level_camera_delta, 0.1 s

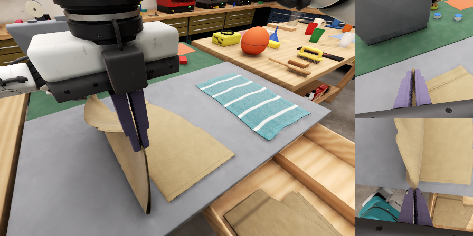R -65 204 162, 0 100 0, 87 0 50, 4. L -321 312 483, -23 64 74, 95 0 30, 7. Base. Head 6 43. Camera 1322, 0 68 73, 100 0 0

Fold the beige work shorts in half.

R492500498500497500496 L484500492500497500498 B500500488 E500500
